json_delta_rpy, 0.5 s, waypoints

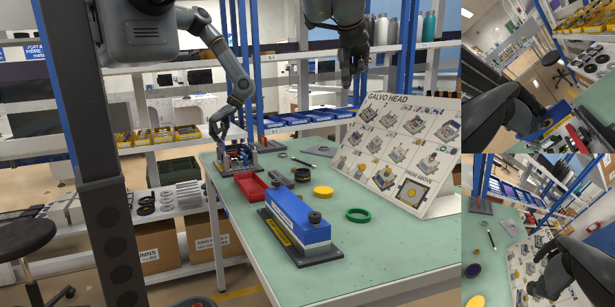R 537 -299 321, -1 0 -100, 90 43 -1, 23, tips 17 19 124, 26 73 125, 6 44 75, -13 40 67. L 340 136 128, -2 1 -100, 96 -28 -2, 0, tips 16 -40 123, 24 -54 124, 6 -54 124, -13 -42 56. Base. Camera -133 -853 377, 44 85 -28, 87 -48 -8

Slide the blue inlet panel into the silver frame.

{"right": {"position": {"x": -0.1, "y": 0.0, "z": 0.1}, "thumb": {"thumb_x": 0.0, "thumb_y": -0.1, "thumb_z": 0.0}, "index": {"index_x": 0.2, "index_y": -0.2, "index_z": 0.0}, "middle": {"middle_x": 0.0, "middle_y": -0.2, "middle_z": -0.7}, "ring": {"ring_x": 0.0, "ring_y": 0.0, "ring_z": 0.1}}, "left": {"position": {"x": -0.4, "y": 0.3, "z": -5.9}, "thumb": {"thumb_x": 4.9, "thumb_y": -29.1, "thumb_z": -14.1}, "index": {"index_x": -0.9, "index_y": 14.4, "index_z": -6.7}, "middle": {"middle_x": 0.0, "middle_y": 15.5, "middle_z": -8.8}, "ring": {"ring_x": 0.1, "ring_y": 0.0, "ring_z": -0.1}}}
